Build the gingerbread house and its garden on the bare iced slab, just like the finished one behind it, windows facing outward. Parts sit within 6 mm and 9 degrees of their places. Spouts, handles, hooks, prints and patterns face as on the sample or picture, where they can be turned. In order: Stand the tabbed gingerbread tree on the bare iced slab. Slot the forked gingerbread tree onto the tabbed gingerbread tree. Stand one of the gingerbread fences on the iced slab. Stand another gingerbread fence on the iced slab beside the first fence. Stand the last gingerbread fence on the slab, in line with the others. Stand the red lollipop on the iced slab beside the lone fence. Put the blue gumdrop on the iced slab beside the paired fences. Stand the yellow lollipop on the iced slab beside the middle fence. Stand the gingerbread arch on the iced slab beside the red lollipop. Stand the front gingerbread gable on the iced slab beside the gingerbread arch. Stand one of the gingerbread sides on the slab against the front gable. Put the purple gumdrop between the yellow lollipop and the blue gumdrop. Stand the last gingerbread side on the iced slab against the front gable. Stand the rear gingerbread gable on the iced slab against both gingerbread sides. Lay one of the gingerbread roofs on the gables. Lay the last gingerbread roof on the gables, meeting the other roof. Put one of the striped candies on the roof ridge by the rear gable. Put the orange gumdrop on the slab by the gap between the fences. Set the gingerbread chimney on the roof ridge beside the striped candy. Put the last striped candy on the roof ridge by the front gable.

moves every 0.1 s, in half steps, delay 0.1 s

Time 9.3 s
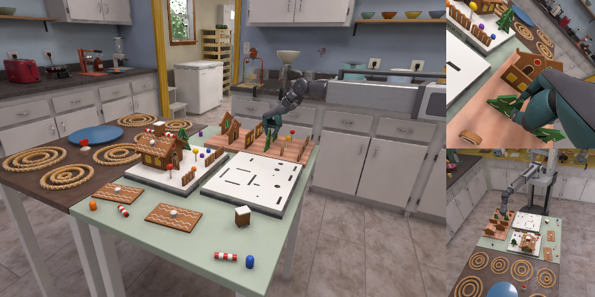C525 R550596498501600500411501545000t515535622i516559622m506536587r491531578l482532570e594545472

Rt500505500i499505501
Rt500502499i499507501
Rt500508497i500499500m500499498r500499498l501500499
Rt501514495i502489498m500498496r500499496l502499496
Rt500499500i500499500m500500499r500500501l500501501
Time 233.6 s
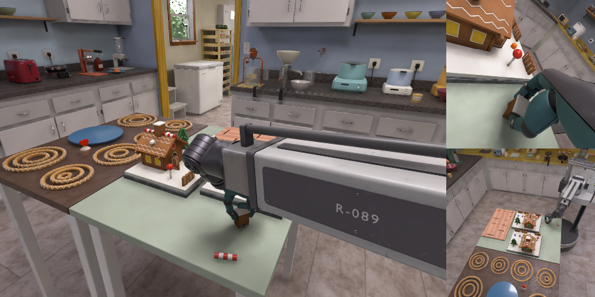C525 R512609383501600500592499539028t515525622i524567623m506568622r492529570l484530561e505555352

R500454508500498500500r500499496
R500440518500494500500
R500430535500488500500r500500497l500501499
R502426551500482500500
R501428566500476498500
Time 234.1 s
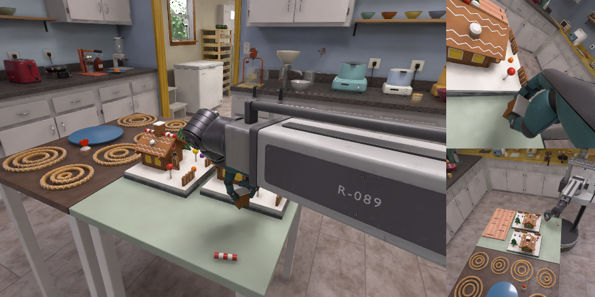C525 R512594388500600500590500544028t515525622i524567623m506568622r492528566l483531557e506544354

R501434574500472498500t503514496r500501497
R501440584502470500500
R502446586502468501500
R501454590502468500500
R501458592502468500500
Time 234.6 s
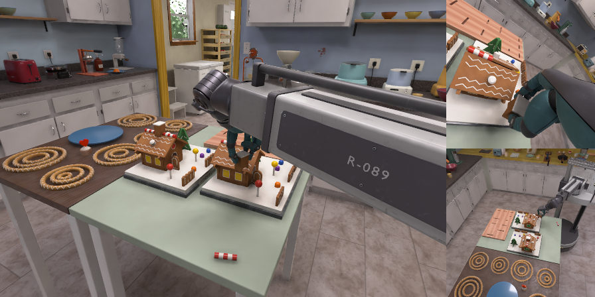C525 R512577409501600500575499566028t516525622i524567623m506568622r492529564l483531557e509530367

R501464592504466499500
R501470592504466501500
R500482580502470501500
R502492567502474501500
R500502545502482500500
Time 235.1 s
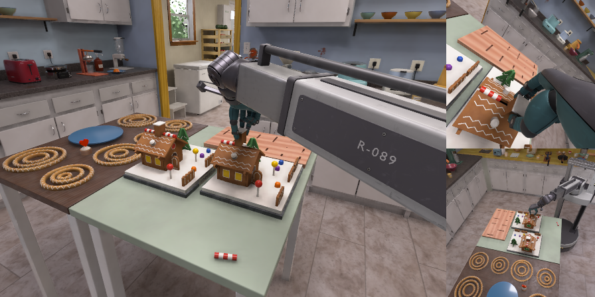C525 R513570431501600501553499585028t516525622i524567623m506568622r492529564l483531557e514523383

R500512525502492500500
R498510511
hold
R500502500
hold
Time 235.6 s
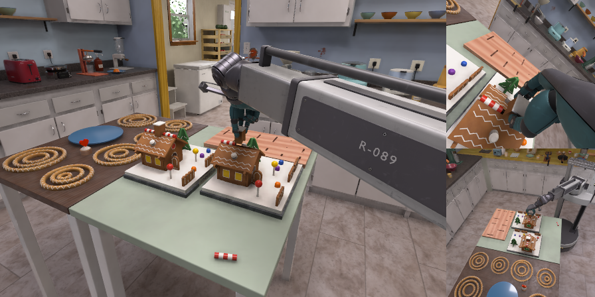C525 R513571436501600502548498588028t516525622i524567623m506568622r492529564l483531557e515524388

hold
hold
R499510502499496502500
R499518504
R501520504
R500514502
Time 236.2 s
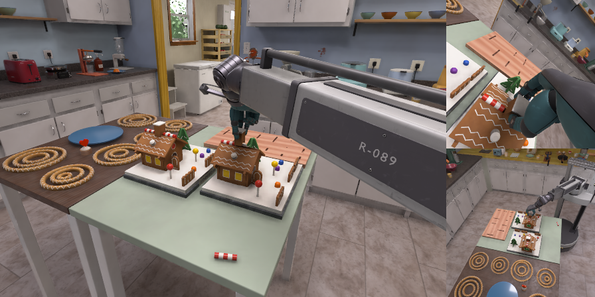C525 R513573436500600502546499589028t516525622i524567623m506568622r492529564l483531557e516525388

R500508500
R498506500t501510498i499494499m500496499
R499502502500498500500t500503500i500498500m500499500r500500499
Rt500499500i500501500m500501500r500500501l500500501
Rr499500500l499500500
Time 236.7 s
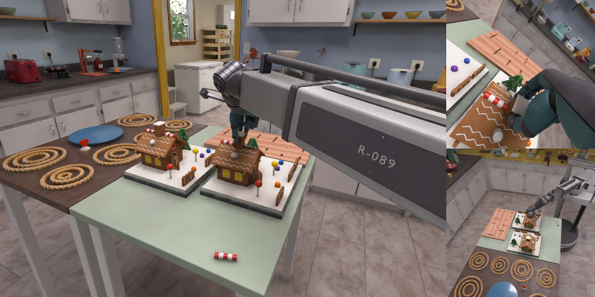C525 R512575436500600502546499589029t516524622i524567623m507568623r492529564l483531557e516527388

Ri500501500m500501500r500500499l500500499
Rt500500499i500501500m500501500r500500499l501500500
Rt500498500i500503500m500503500l501500500
Rt500493500i500508499m500507500r500500503l500499504
R500500500t500492500i500509499m500508500l500500505
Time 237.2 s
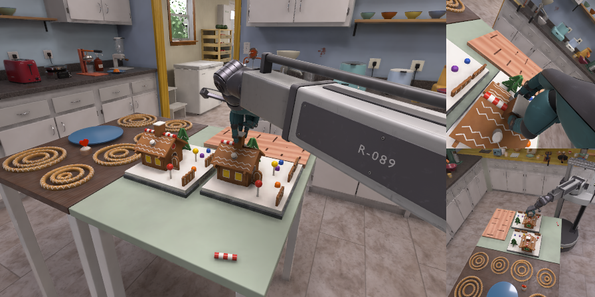C525 R513575436500600502546499589033t515522622i524570623m507570623r492529564l483531556e516527388

Rt500495500r499501509l500501509
Rt500499500l500501506
R500496502l500500506
R500478500500498502500r500501503l500500505
R497458497502492501500r500501503
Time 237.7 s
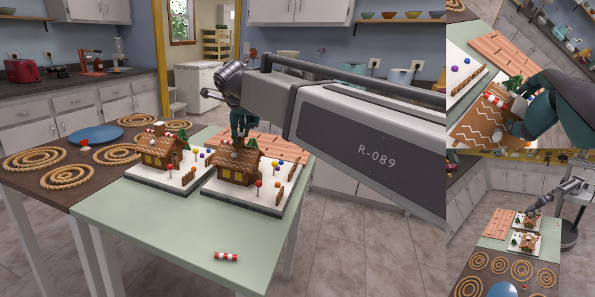C525 R513575436500600502546499589048t515516622i524579622m507578623r491530574l482531565e516527388

R493454487504474501500r500501503
R489464478507456503500t500501500i499498500m500499500l500502503
R487478472509446502500t500505500i499495500m500495500
R487490472511444502500t500508500i500492500m500492500
R485500473511444502500t500510500i500490500
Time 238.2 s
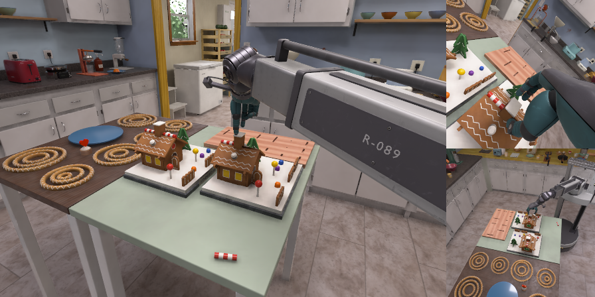C525 R511566432497600506519495598045t515517622i524577622m507577623r491531578l482532570e523521380

R485504471510446500500t500508500i500497500m500495500
R486506468510446500500t500503500i500498500m500496500
R486510468510444500500t500499500m500499500
R486512468510444498500t500503499i500498500m500498499r500500499l501500500
R486514466509444496500t500501500i500502500m500499500
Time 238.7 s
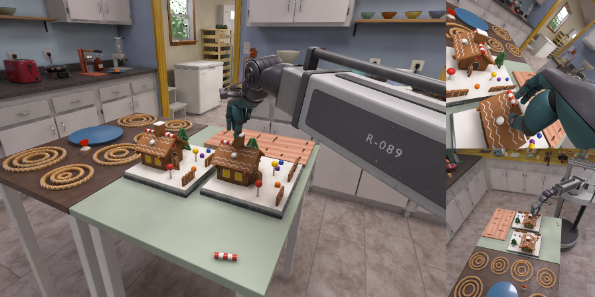C525 R507566424493599513469485594028t515526622i524569623m507568623r491531578l482533570e534524370

R486516466507444496500t500502500i500499500
R487516464507444496500t500502500i500501500
R487518462507444494500t500507498i500497500m500497499r500499497l501499498
R488520460507444494500t499500500i500500501m499500500r499500500l500500501
R488522460506444492500i500502500
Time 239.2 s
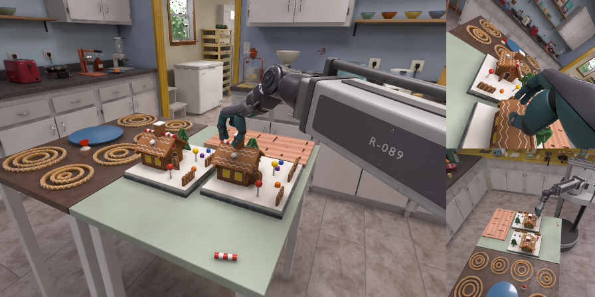C525 R503570413490598518423481561021t515531621i524568623m507566622r492531577l482532569e542529368

R488522458504444493500t500503500i500499500m500498500r500501500l500500501
R489522455504444491500t500498501m500500501r500501500l500500501
R491522455502444491500
R491524453502442491500m500502500
R490526451502444489500r500499500
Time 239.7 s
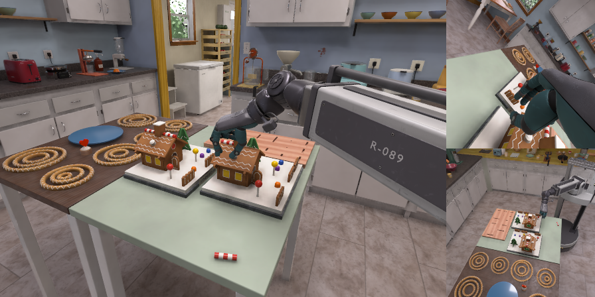C525 R501575402489598518403485520022t515530622i524568623m506566623r491532578l481532570e544531369

R492526448500444490500
R494528448500444490500
R496528448499442488500
R495530446497444488500
R497530445497444488500
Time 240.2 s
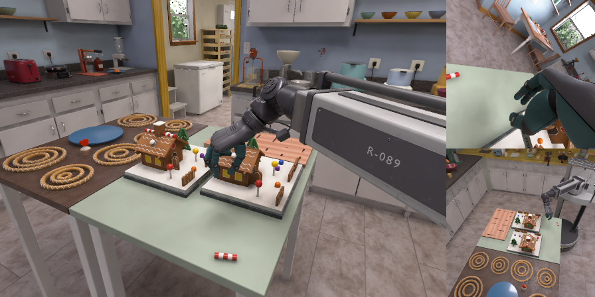C525 R499582389489598515405494469024t515528622i524567623m506567623r491531578l481532571e540534370

R499532445497444488500
R499534443495444489500
R501536442493444487500
R501538442493444487500
R503540444493444489500
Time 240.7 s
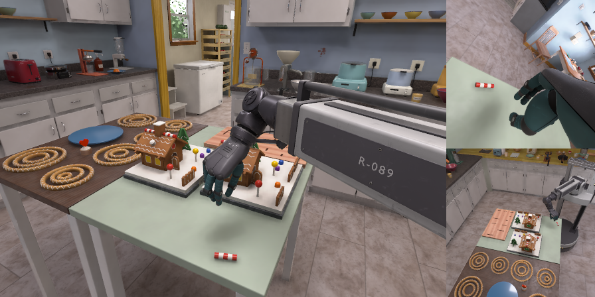C525 R499590373492599509432501427024t515528622i524567623m506567623r491531578l481532571e531539370

R503544444493444489500
R503548444493444489500
R504552450494452491500
R505552460494462493500
R502544475495474495500
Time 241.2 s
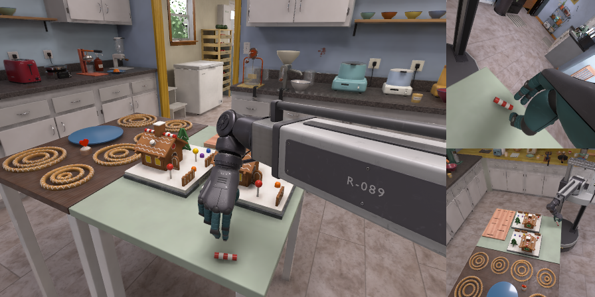C525 R500602358498600503475502403024t515528622i524567623m506567623r491531578l481532571e519549365

R499534488497486497500
R500518498
hold
R500500502
hold
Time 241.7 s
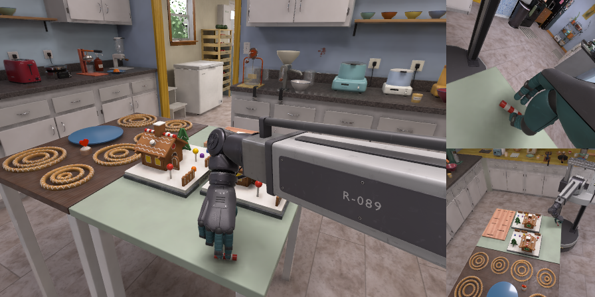C525 R501609354500600500487500401024t515528622i524567623m506567623r491531578l481532571e515555363

R500502502t500502500i500499500m500499500
R502512501t500503499i500499500m501500500
R502522501t501507498i500497499m500498499r500500497l501500498
R500522502t500501500i500498500m500498500r500500499l501501500
R500518502t500502500i500499500m500499500
Rt500505499i500498500m500498500r500499497l501500498
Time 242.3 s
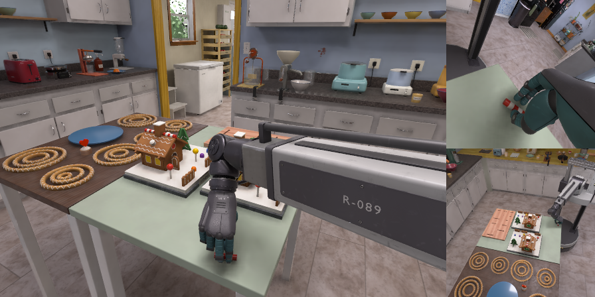C525 R501613354500600500487500401018t515532621i524565623m506565622r491531577l482532570e516558363

R500504502t500499500i500501500m500500501r500500501l500500501
Rt500501500i499500500m500499500r500500501
Rt500504499i500498500m500498499r500500498l501500499
Rt500501501i500499500m500497500r500501500l501501501
Rt500502501i501497500m500496501
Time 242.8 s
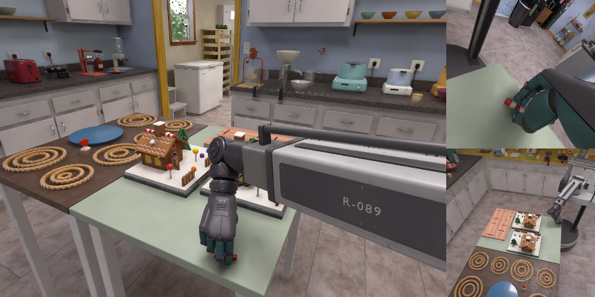C525 R501614354500600500487500401013t515536621i523564623m506564622r491531577l482532569e516559363

Rt500501501i500497500m500497501r500500501
Rt500503500m500495500l500500501
Rt500499500i500496499m500499500
Ri500495499
Rt500501499i500501500m500498499
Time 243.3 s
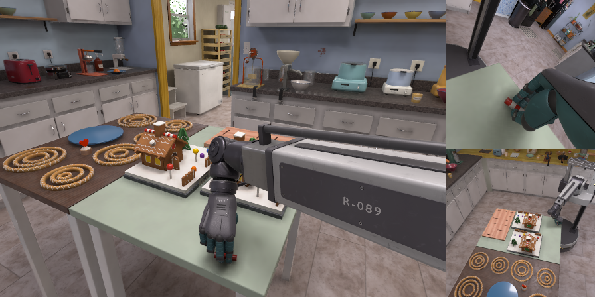C525 R501614354500600500487500401010t515535622i524560622m506560623r491531578l482532570e516559363

Rt501508497i499500500m500496498r500499498l501500499
Rt501512496i499499500m500494498r500499496l502499496
Rt501510497i499496499
Rt500508498i499495499r500499496l502499496
Rr500499496l502499496
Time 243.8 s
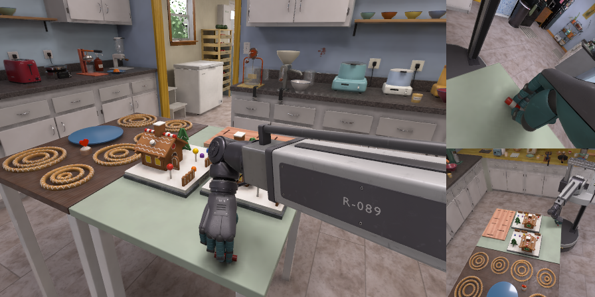C525 R501614354500600500487500401008t516537621i523561622m507559623r491531575l483531567e516559363

Rm499495498r500499496l501499496
Ri500496499r500499496l501499496
Ri500497499r500499496l501500497
R500498502r500499496l501500497
R500486502r500499496l500500498
R499468504498502500500
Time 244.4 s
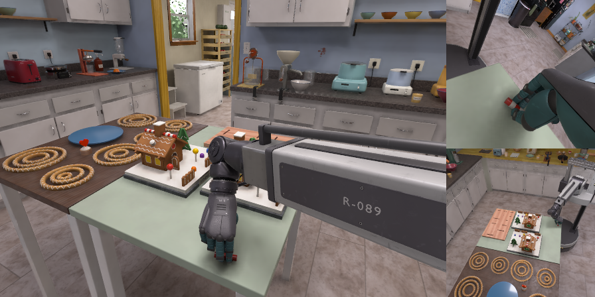C525 R501614354500600501487500401008t515537622i523560622m506559623r492529570l484530560e516559363

R499448515500512500500r500500496l500501499
R500436527502526501500
R500432543503540503500
R499438556501552504500r500500497l500500499
R500448562501556506500
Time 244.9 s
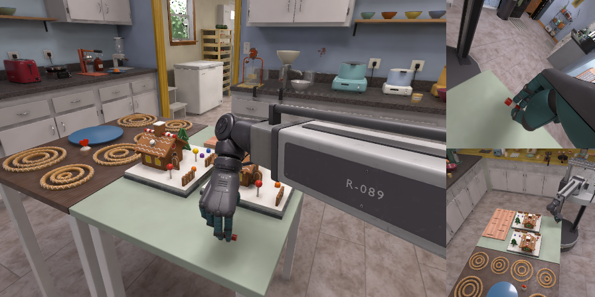C525 R501599361498600502466501406008t515537622i523560622m506559623r492528566l483531557e523545368

R502454561503558505500
R502460561503558505500
R502464561503558505500
R504468561501558506500
R506468560501558506500
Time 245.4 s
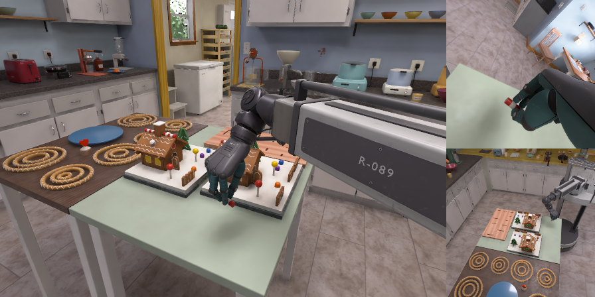C525 R501588375496600505426500432008t515537622i523560622m506559623r492528564l483531556e532538372

R508472558501558506500
R508474558501558506500
R510474557501558504500
R511476555501558504500
R511478555501560506500
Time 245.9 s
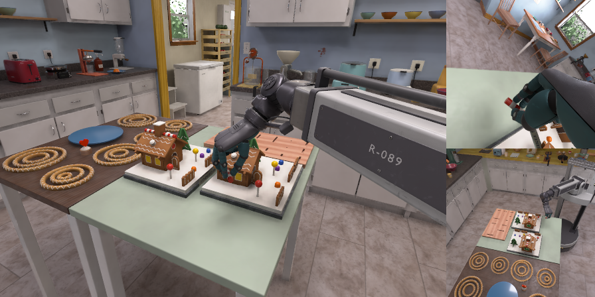C525 R503580390495600507402496479008t515537622i523560622m506559623r492528564l483531556e542532374

R512478553499558506500
R514480550499558504500
R513482548499558502500
R513482546499560502500
R515482546499558504500
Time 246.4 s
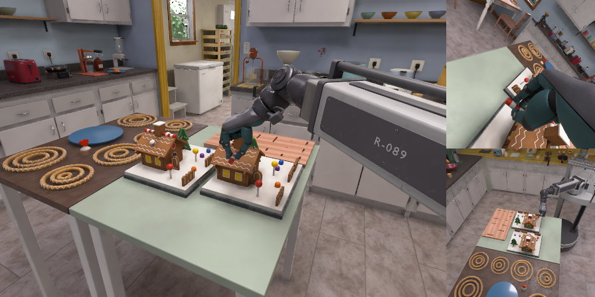C525 R507574404495600508405493531008t515537622i523560622m506559623r492528564l483531556e545528371

R516484543499558504500
R516486541499558502500
R517486539496558501500
R517486537496558501500
R517488537496558501500
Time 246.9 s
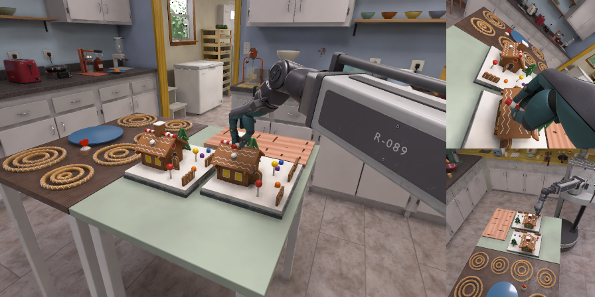C525 R511570415496600507435492575008t515537622i523560622m506559623r492528564l483531556e544525370

R519492535496558501500
R520492534496558501500
R518494533496558499500
R518496531496558499500
R520498530495558497500
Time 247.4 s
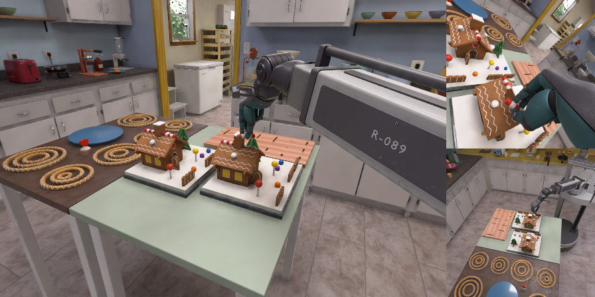C525 R516567423497600504482495598008t515537622i523560622m506559623r492528564l483531556e537522372

R520502530495558497500
R517510529495556497500
R513528522495546497500
R508544517497532497500
R504546509500516498500
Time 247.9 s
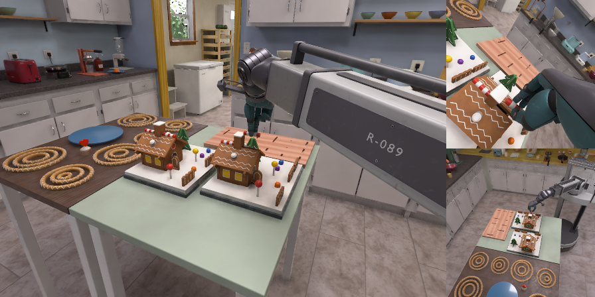C525 R521569430499600500531500595008t515537622i523560622m506559623r492528564l483531556e528522381

R501536504
R500520500
hold
hold
R499508502498502500500
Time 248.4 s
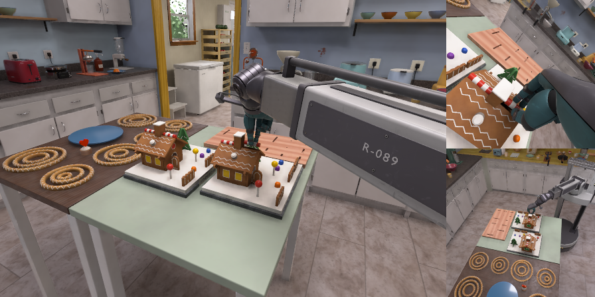C525 R522577431500600500537500593008t515537622i523560622m506559623r492528564l483531556e527528382

R499514502498504499500t499508497r500501498
R499516502
R498512500500500500500
R500508500
R500506502t500506498i500498500m500497499
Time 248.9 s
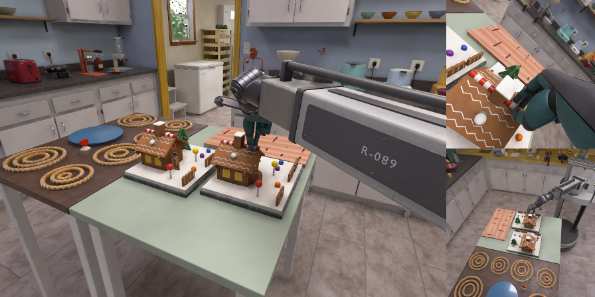C525 R522580431501600499539500592008t514537622i523559622m506559623r492529564l483531556e526531383

R500502502t500502500i500499500m500499500r500500499
Rt500499500i500501500m500501500r500500501
Rr500500501
Rt500499499i500501500m500501499r500500499
Ri500501501m500501500r500500499
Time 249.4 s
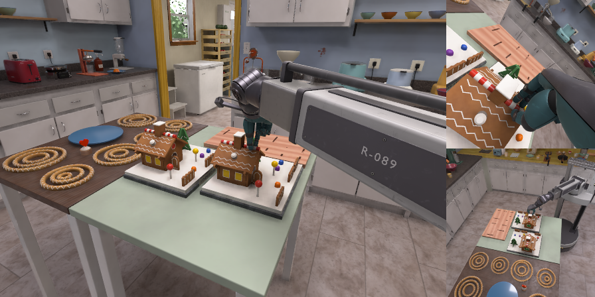C525 R522580431501600499539500592010t515535622i523560622m506560623r493529564l483531556e526531382

Rt500497500i500503501m500503500
Rt500494500i500507500m500507500r500500503l500500503
Rt500494500i500505500r499500503l500500508
Ri500503500r499501509l500500506
Rl500501509
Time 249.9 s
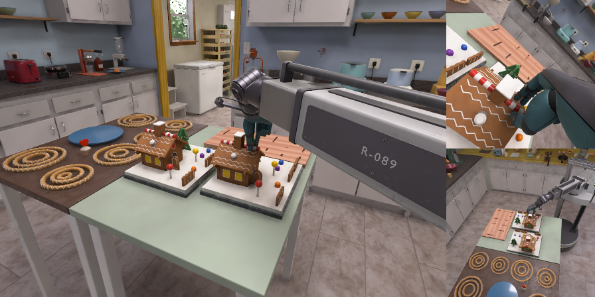C525 R522580431501600499539500592022t514529622i523566623m506567623r492529568l483530561e526531382

R498496500i500501500r500501504
R498484500t501496500i500504500m500504500r500501503l500501505
R499466502t501492500i500508500m500507500r500501503l500502504
R500444502t500490500i500510500m500510500r499501503l500501502
R500430502t500490500i500510500m500509500l500501502
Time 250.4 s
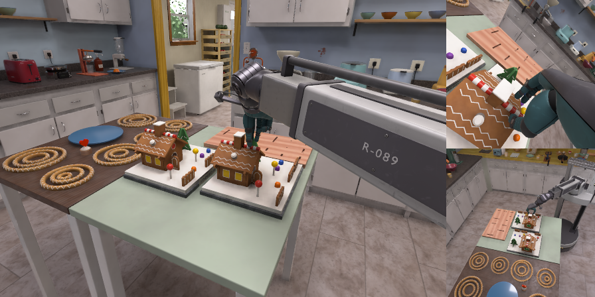C525 R522575431501600500539500592034t515523622i524572623m506572623r492531576l482532569e526528382

R500432500i500506500m500506500l500500502
R498442500
R499460502
R499474502
R500488502
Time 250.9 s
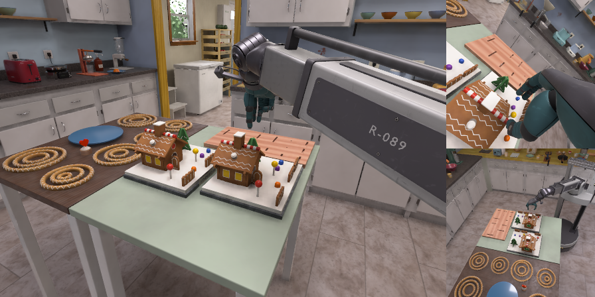C525 R522560431500600500539500592050t515515622i524580623m506580623r491531578l481532570e526515383

hold
hold
hold
hold
hold
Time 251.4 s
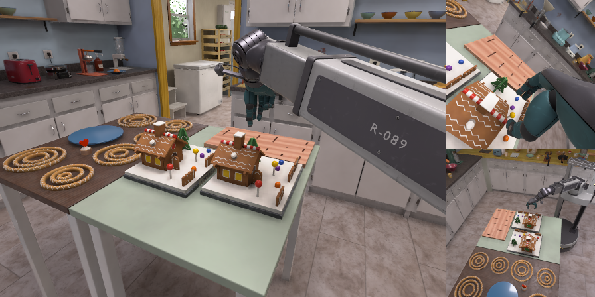C525 R522559431501600499539500592050t515515622i524580623m506580623r491531578l481532570e526514383

hold
hold
hold
hold
hold
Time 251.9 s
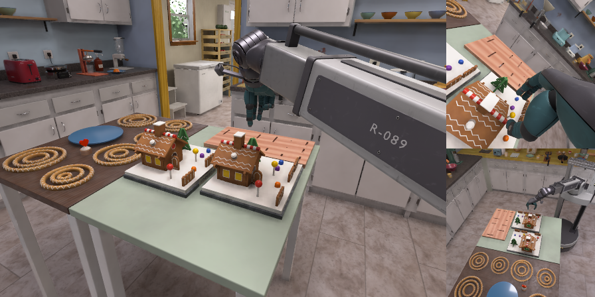C525 R522559431501600499539500592050t515515622i524580623m506580623r491531578l481532570e526514383

done
